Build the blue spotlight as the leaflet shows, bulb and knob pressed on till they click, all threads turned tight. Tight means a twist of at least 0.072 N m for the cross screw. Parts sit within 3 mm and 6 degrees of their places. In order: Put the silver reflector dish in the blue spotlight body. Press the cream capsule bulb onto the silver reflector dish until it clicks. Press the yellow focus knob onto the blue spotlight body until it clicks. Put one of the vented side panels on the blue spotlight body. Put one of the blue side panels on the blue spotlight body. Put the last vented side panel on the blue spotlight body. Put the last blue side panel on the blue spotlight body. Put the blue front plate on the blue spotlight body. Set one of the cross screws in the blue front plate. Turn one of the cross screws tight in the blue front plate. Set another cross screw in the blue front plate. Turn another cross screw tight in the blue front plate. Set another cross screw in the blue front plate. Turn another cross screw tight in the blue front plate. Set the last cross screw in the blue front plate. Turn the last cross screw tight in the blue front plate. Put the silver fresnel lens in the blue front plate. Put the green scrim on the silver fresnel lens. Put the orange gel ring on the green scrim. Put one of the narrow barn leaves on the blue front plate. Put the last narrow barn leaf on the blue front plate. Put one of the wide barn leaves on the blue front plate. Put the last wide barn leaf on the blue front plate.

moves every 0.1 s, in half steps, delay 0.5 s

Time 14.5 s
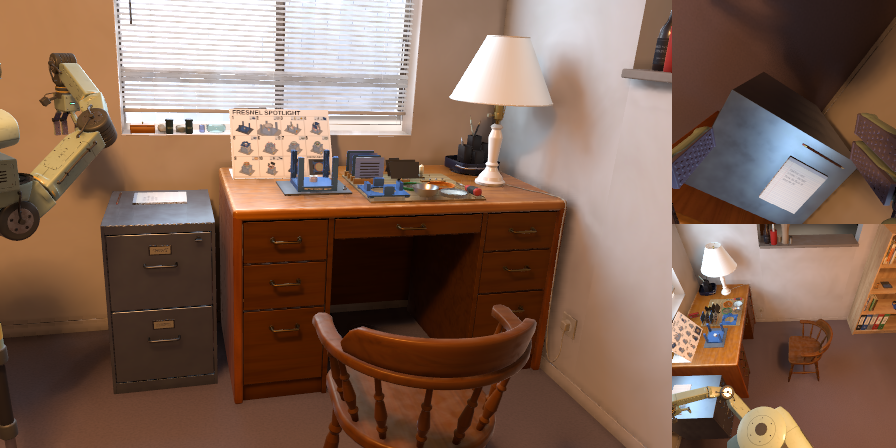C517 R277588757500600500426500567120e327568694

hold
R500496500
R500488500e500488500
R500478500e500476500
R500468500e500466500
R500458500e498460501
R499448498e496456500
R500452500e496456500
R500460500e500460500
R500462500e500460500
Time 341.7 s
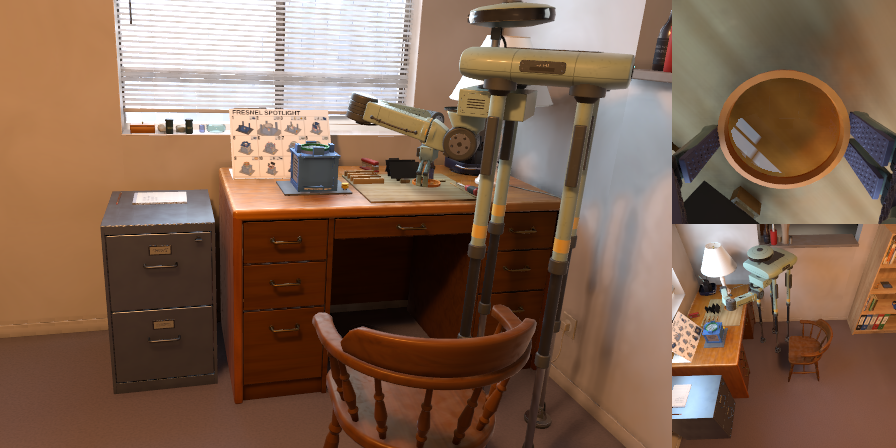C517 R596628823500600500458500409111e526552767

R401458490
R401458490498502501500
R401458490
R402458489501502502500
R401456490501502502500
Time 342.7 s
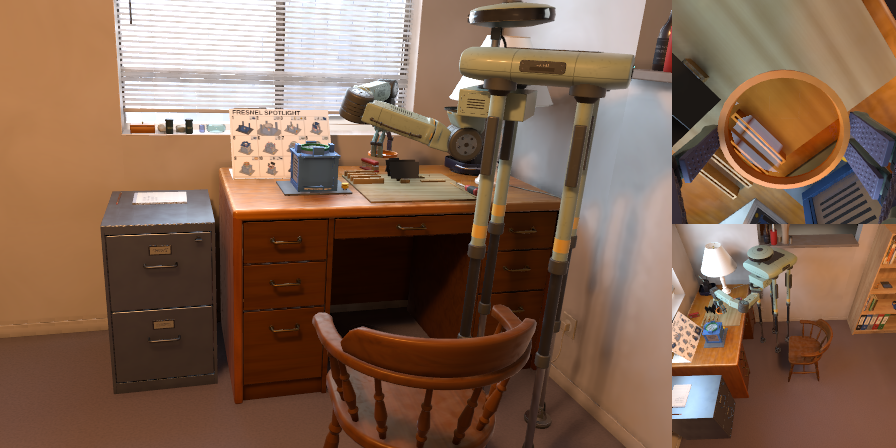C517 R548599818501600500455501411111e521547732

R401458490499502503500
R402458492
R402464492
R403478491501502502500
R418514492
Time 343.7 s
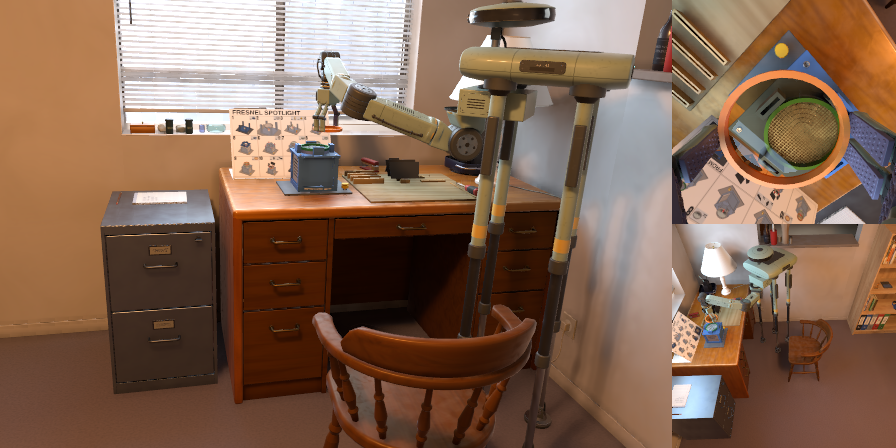C517 R494578811501600500451501413111e522543730

hold
hold
hold
R500504500
R500508500
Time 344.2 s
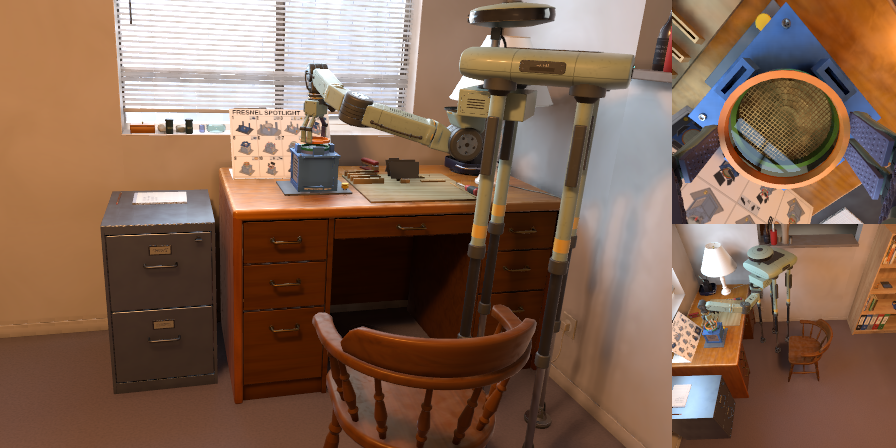C517 R486589810500600500451500413111e520549729

R499510498
R499510498
R500512500
R500512500
R500510500
R500508500
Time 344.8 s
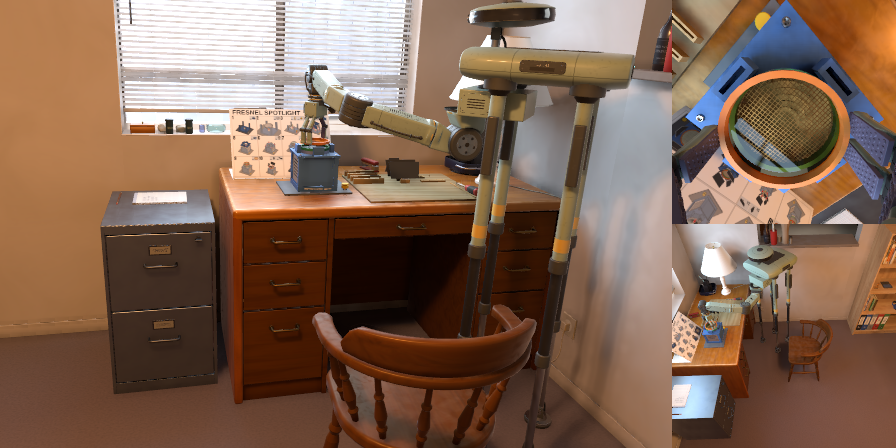C517 R486590810500600500451500413111e520550729

hold
R500500500
hold
hold
hold
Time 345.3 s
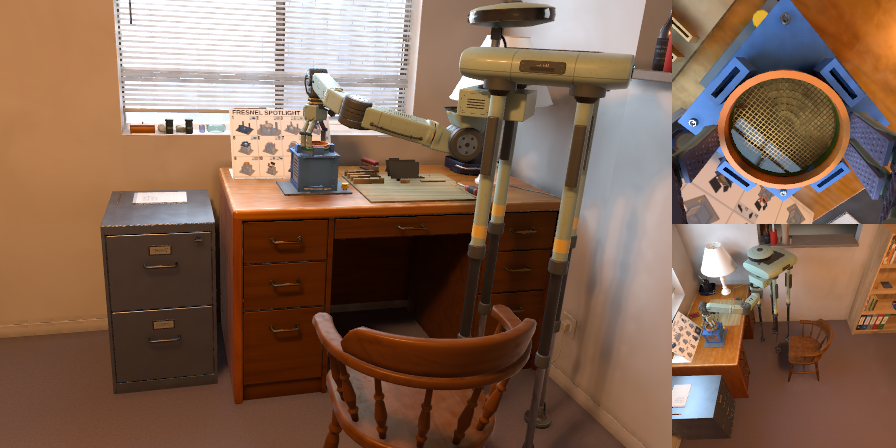C517 R485593810500600500451500413111e519551729

hold
hold
R500500500500500500510
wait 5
R501496502
R501490502
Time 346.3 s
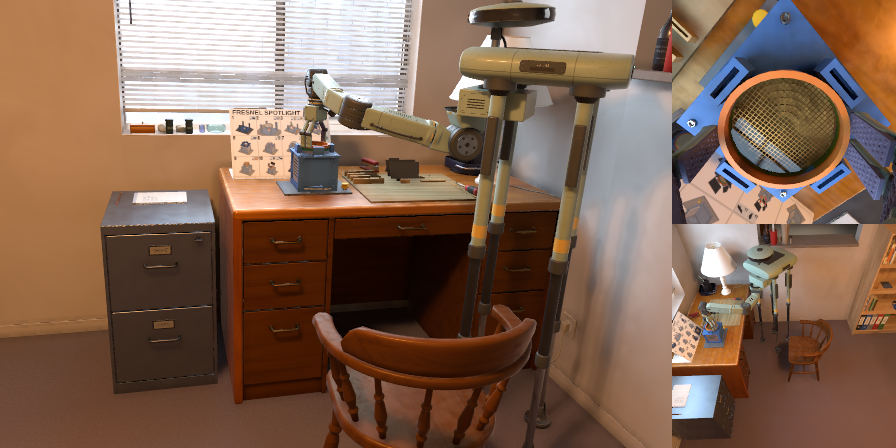C517 R485593810500600500451500413114e519551728

R507476505500496500500
R515466512498490501460
R531460529496472500460
R545462544493452499460
R552472554491438500460
R553486556491430500460
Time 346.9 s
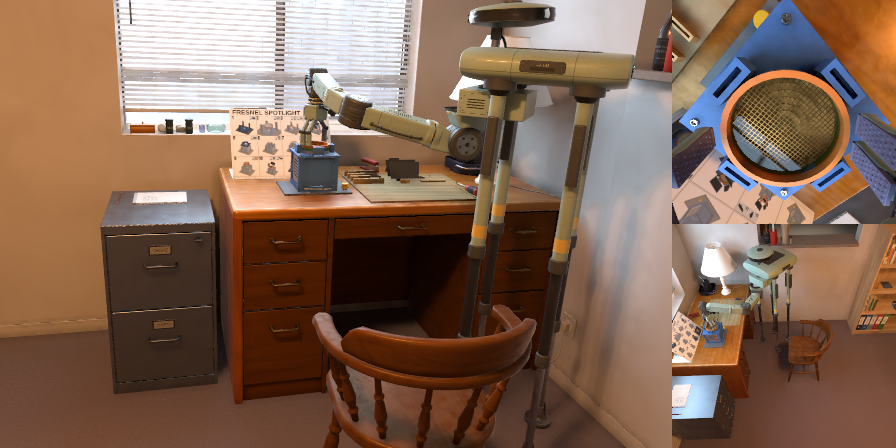C517 R486592810500600500451500413120e520551729

R550498555492428502460
R550504553490428503460
R550506553491428505460
R547510552491426505460
R546514551489428505460
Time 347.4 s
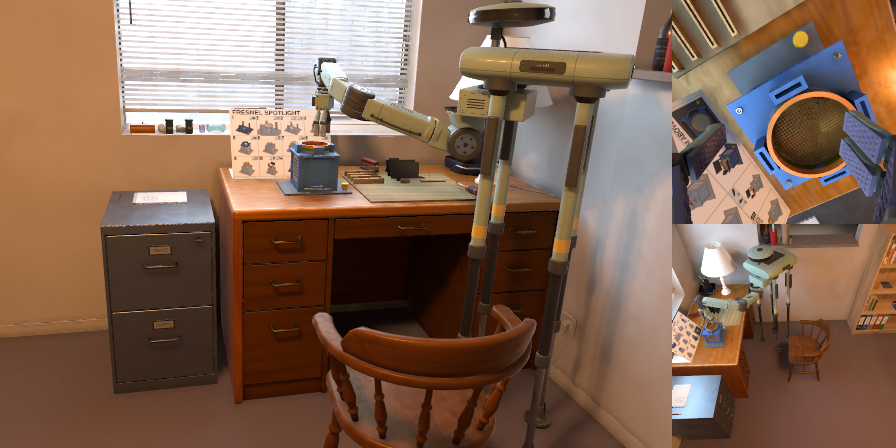C517 R495583819501600495483496402101e522544739

R546516551490428507463
R545516549490428507500
R546516546490428507500
R544518547489430510500
R546520546489428510500
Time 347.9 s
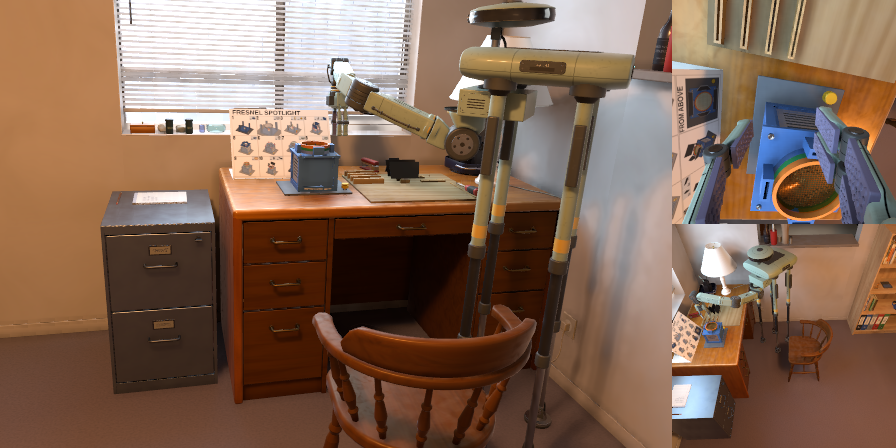C517 R508584834504599488549488414055e526540755

R545522544489428510500
R545522544488428511500
R546522546488428511500
R547522544488428511500
R546524542486428512500
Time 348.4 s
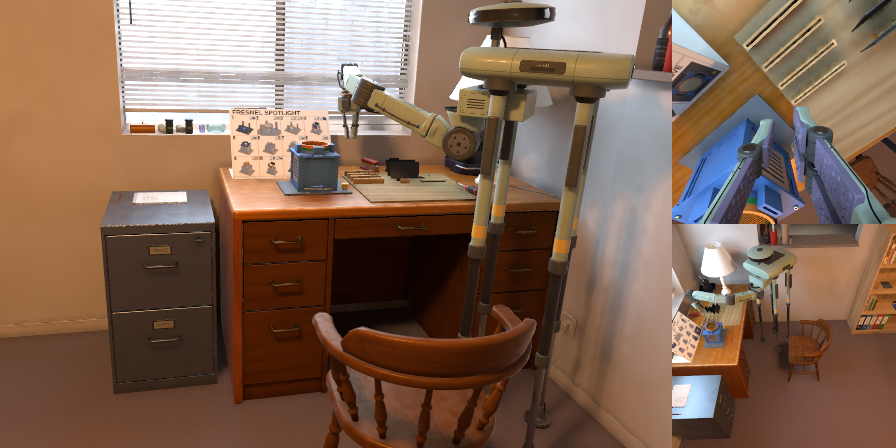C517 R521589848507598481593486466018e532541771

R546524542486428512500
R546524542486430512500
R547526539484432513500
R549526538484432513500
R548526536484432513500
